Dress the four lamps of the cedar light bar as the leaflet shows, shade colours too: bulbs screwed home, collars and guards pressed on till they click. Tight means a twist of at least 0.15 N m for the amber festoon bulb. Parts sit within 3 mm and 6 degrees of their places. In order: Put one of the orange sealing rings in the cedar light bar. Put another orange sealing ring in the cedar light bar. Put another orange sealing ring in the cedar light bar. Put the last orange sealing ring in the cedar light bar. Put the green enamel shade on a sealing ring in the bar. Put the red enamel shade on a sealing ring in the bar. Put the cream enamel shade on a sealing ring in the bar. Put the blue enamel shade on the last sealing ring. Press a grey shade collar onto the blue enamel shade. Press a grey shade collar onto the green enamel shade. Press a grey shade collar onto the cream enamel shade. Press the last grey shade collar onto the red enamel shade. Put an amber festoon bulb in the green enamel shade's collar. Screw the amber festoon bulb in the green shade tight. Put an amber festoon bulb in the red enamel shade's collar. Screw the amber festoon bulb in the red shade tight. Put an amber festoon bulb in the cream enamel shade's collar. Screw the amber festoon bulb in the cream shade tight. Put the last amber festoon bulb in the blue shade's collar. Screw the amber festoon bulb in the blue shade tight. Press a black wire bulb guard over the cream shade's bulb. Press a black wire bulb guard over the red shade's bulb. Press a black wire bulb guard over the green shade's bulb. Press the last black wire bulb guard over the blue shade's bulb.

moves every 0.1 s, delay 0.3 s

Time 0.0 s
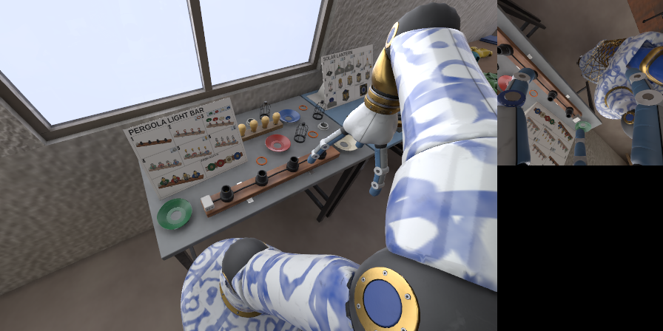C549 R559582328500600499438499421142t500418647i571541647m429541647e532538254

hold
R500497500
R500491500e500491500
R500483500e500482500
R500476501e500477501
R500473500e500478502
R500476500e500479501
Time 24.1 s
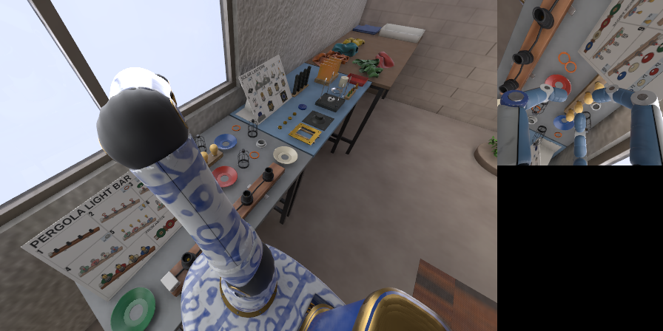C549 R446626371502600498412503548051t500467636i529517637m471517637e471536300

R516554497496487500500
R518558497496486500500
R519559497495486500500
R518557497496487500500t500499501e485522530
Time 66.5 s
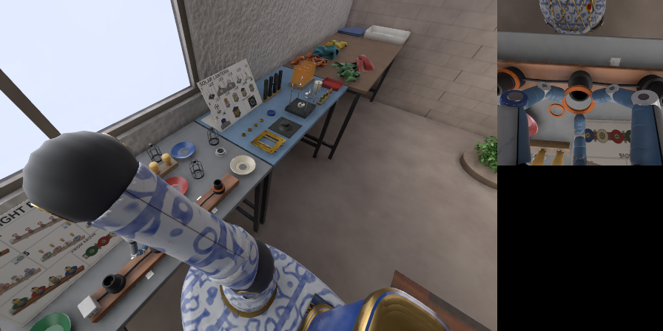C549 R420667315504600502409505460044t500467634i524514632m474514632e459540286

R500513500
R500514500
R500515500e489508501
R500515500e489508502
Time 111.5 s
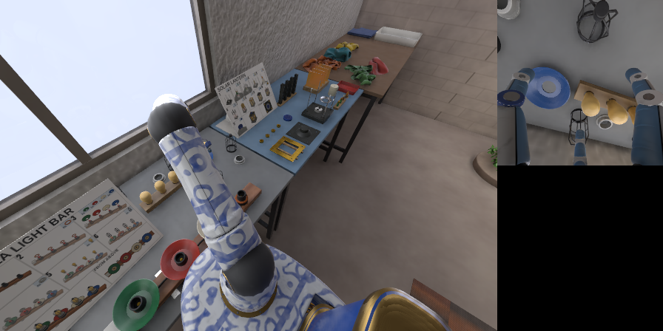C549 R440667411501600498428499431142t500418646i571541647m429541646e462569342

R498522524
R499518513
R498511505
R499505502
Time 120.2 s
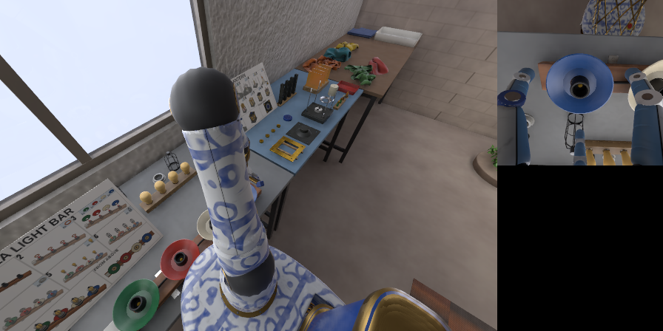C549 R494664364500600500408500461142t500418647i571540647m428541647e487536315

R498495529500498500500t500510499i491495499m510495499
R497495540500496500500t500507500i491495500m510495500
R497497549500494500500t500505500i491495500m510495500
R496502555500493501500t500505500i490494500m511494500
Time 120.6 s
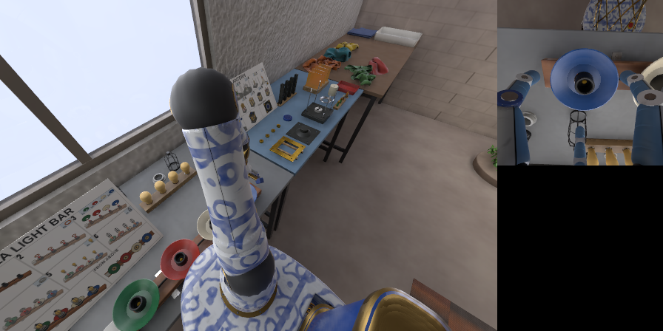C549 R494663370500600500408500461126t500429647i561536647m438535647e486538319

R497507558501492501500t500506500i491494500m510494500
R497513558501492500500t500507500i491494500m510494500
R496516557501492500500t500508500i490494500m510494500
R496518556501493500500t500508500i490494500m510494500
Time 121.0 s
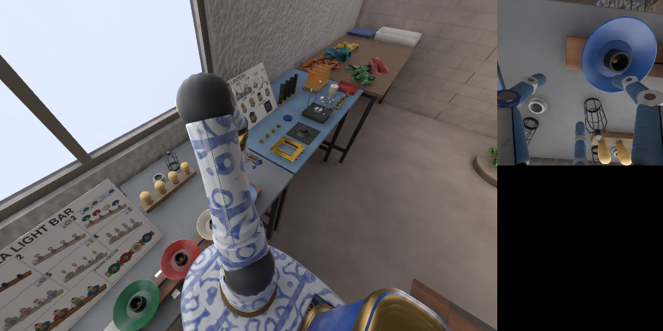C549 R492663391500600499412499452103t500437647i550529647m450529647e485548333

R497518553501494500500t500509500i491495500m504497500e501543534
R497518544502495501500t500509500i495498500m504497500e501540528
R497519534502497501500t500509500i497499500m502499500
R499517521t500502500i495497499m505497499
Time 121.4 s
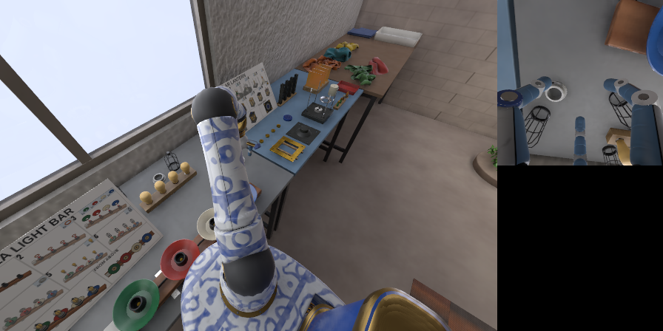C549 R491670415500600498418499443080t500446647i539522647m462522647e484566350

R500514511t500514497i481489494m520489494
R500509505t500504500i500500499m501500500
R500505502t500511498i492495498m508495498
Rt500497501i510506503m490506503
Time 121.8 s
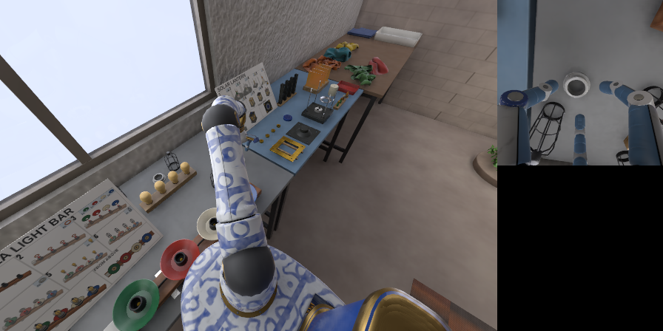C549 R490678428500600499420499440068t500454647i534520647m465520646e485578357

Rt500498501
hold
hold
R499503500
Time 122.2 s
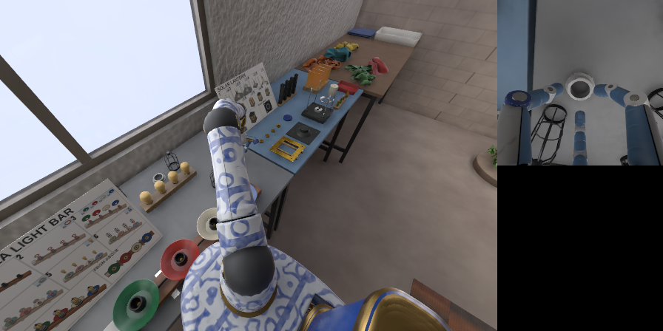C549 R490680429499600500420499440055t500462646i530517646m470517646e485578357

R498508500500500499500
R499512500
R499515500
R500515500
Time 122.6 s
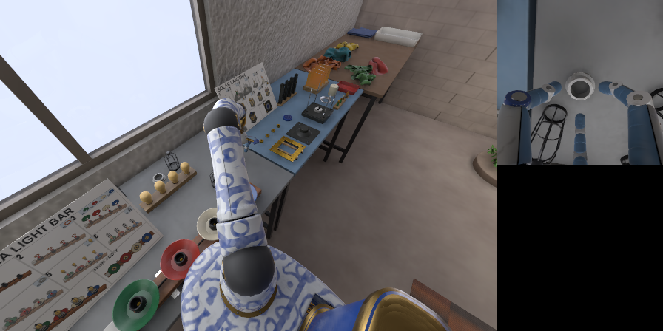C549 R490681429500600500420499440065t500459647i535520647m465520647e485579358

R500513500
R500508500
hold
hold
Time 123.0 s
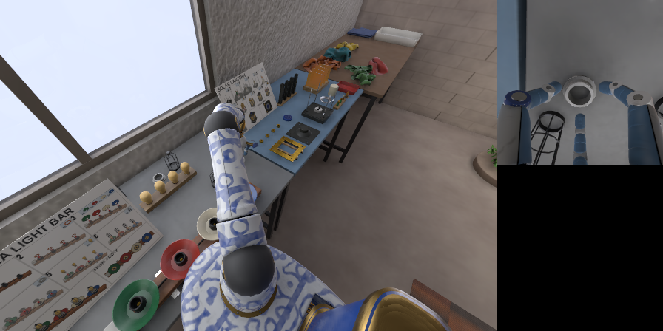C549 R490687429500600500420500440066t500459647i535520647m465520647e485583359

hold
Rt500506500i495497500m505497500
Rt500512500i490494500m510494500
Rt500513500i489494500m511494500
Rt500503499i497498499m503498499
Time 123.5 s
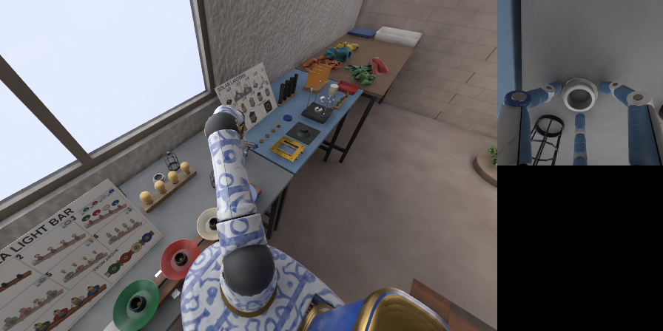C549 R490688429500600500420500440064t500460647i535520647m465520647e485583359

Rt500509497i488493496m512493496
Rt500517493i478487489m521488490
Rt500523491i472484486m527485487
Rt500521491i472483485m527485486
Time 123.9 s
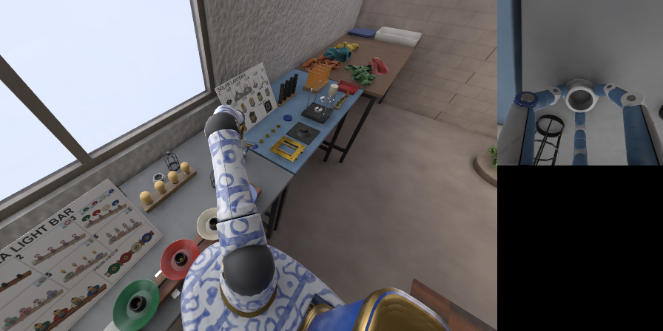C549 R490688429500600500420500440047t500469646i527516647m473516646e485583359

R500497499i472483485
R500492499
R501484495
R501477488
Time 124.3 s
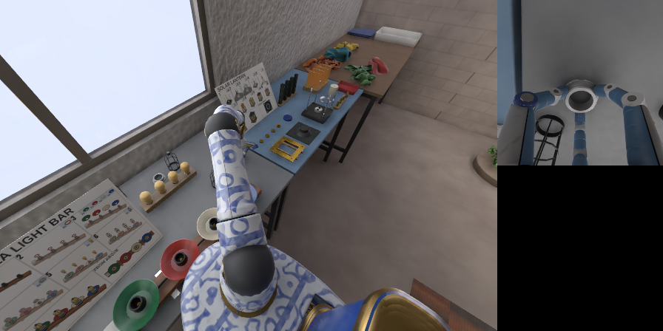C549 R490688428500600500420500440045t500472646i527517647m473515646e485583359

R502473475500501500500
R503474461500503500500
R504474450500505500500
R505474443499507500500
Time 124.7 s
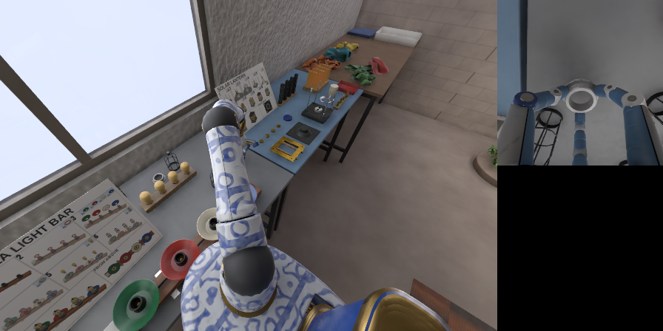C549 R490679423500600500420500441045t500472645i527517647m473515646e485573354

R505475440499507500500e498456459
R505476440499507500500e499460457
R504479439499508500500e503465456
R504483439498508500500e507469456
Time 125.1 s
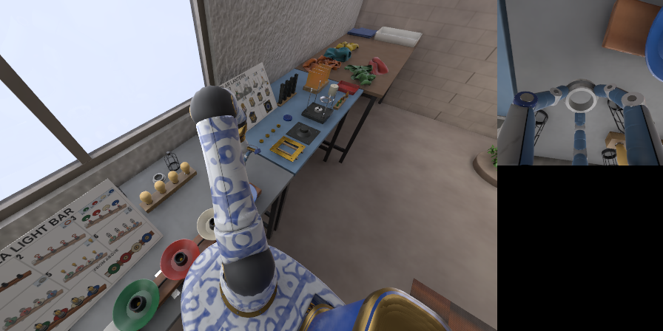C549 R492668400500600502415501448045t500472645i527517647m473515646e484552338

R504488444498506500500e508475460
R504494452498504500500
R503501464498503500500
R502508477
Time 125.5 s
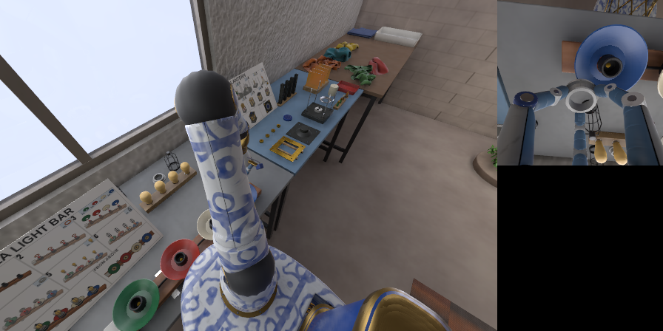C549 R494661375500600502410501457045t500472645i527517647m473515646e487538319

R500510488
R500507495
R501503499
R500501500
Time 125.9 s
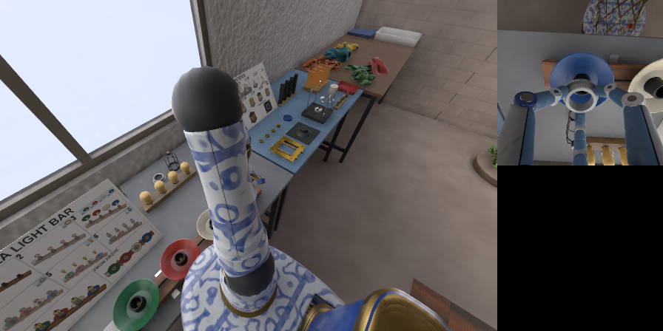C549 R495663364500600501409500459045t500472645i527517647m473515646e489535314

hold
R500500500
hold
hold
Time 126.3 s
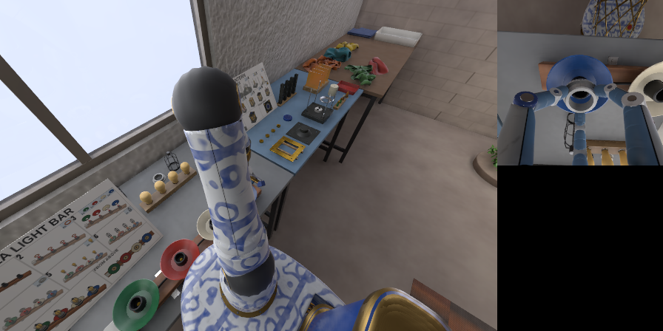C549 R495664363500600500409500459045t500472645i527517647m473515646e488536315

hold
R500503501500500501500
R501506502500500502500
R501507502
R501507501
R500507500
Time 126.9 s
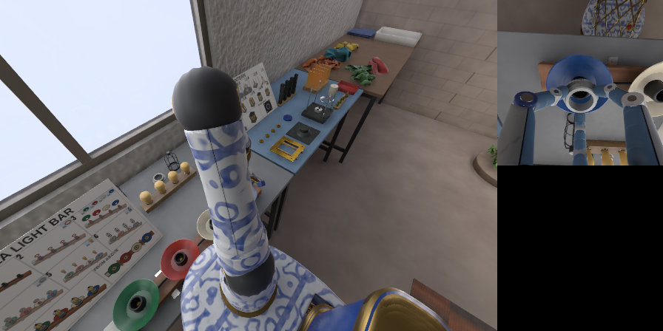C549 R495665364499600500409499459045t500472645i527517647m473515646e489536317

R500507500
hold
R500501500
R500500500
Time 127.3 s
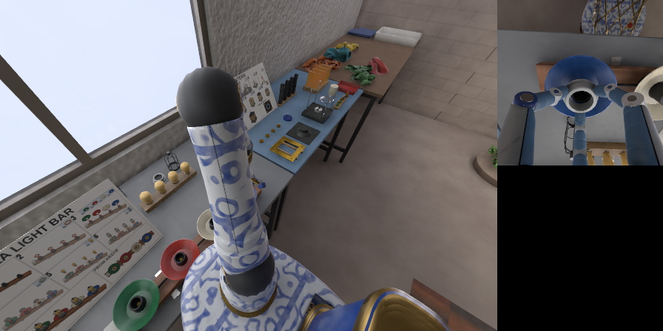C549 R495668364498600500409498459045t500472645i527517647m473515646e489538319

hold
R500501500
R500509500
R500517500
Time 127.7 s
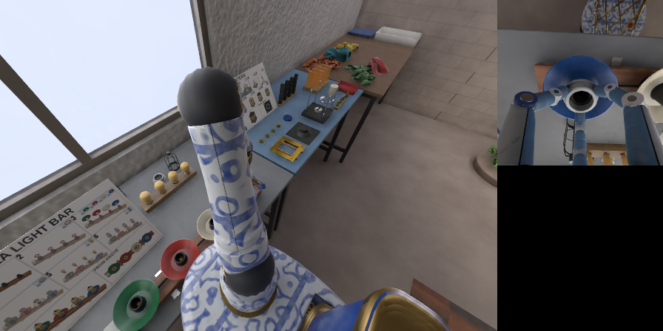C549 R495669364498600500409498459045t500472645i527517647m473516646e488538320

R500518500
R500514500
R500510500
hold
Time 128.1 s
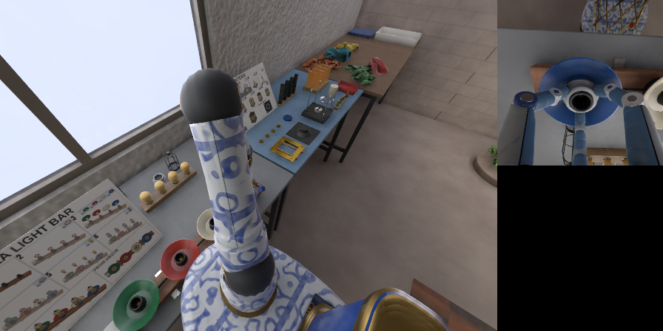C549 R495674364498600500409498460045t500472645i527517647m473516646e488541324

R500505500
R500502500
R500499500
R500498500
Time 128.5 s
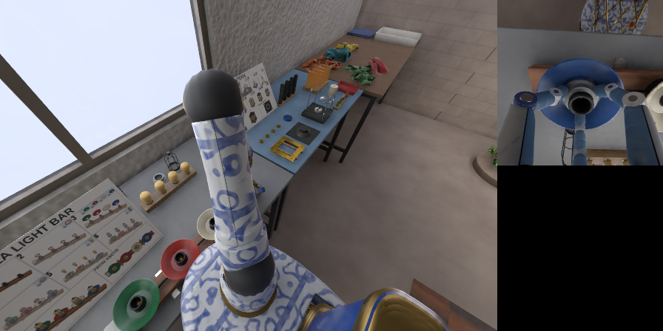C549 R495674364498600500409498459045t500472645i527517646m473515646e489541325

hold
R501498500
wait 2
Rt500517494i475484488m524486488
R500499500t500506498i487491495m513492495
Rt500494501i501499499m499500499
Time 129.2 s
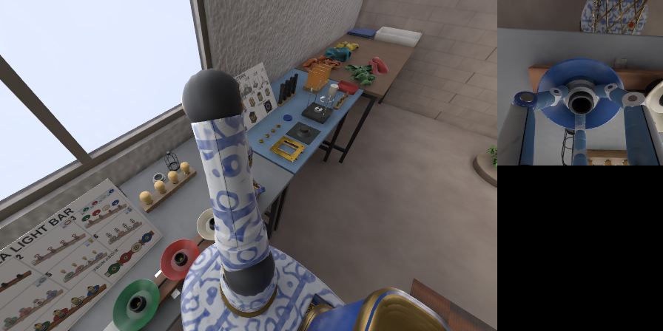C549 R495674364498600500409498460045t500471646i527517646m473516647e489541324

R500498500t500490501i506502500m494504500
R500497500t500489501i507502500m493504500
R500496500t500493500i507503500m493504500
R500493500t500498500i503501500m497502500
R498488500m499500500
R494481501i499500500
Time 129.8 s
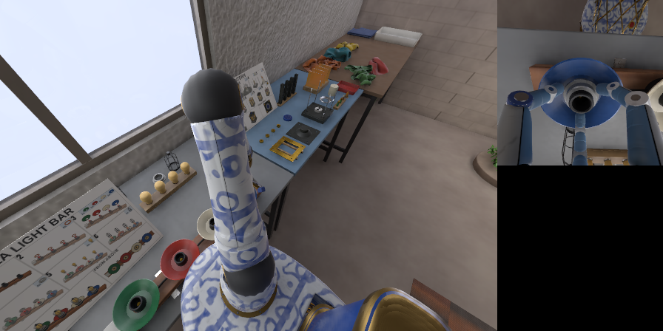C549 R495673364498600500409498459061t500461647i533519646m467519646e488540323

R488476504
R476480508
R464487512500501500500e482501494
R451494517500502500500
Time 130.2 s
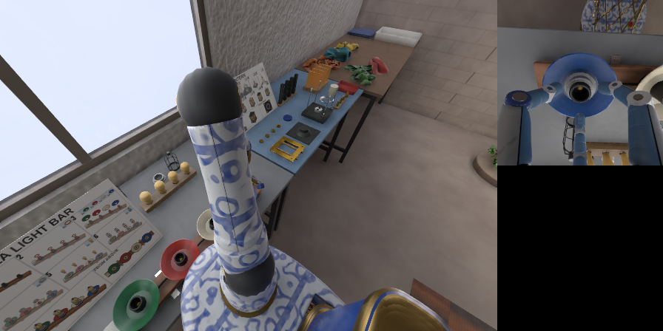C549 R492665365498600500409498459062t500461646i534520646m466519646e488537317

R443498519500503500500
R441500519500503500500
R440500519500503501500
R440500519500503501500
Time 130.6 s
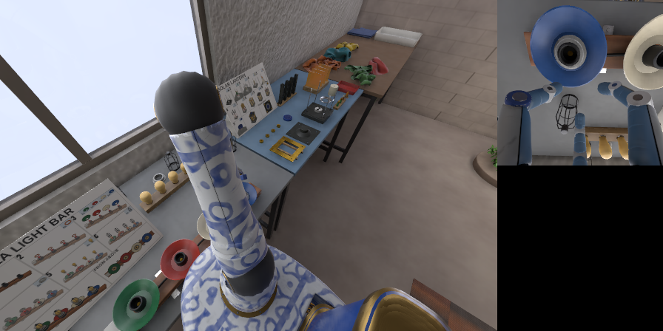C549 R473662371499600500407499462062t500461646i533520646m466519646e478539316

R440500520501503500500
R440500520501503500500e468523507
R440500519500504501500e468526507
R440500520500504501500
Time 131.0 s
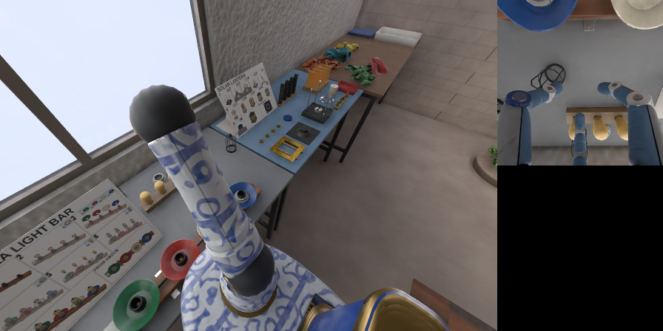C549 R448662380500600500406500466062t500461646i533520646m466519646e465547320

R441500520501503501500
R442501520501503501500
R443503519501503501500
R450511517
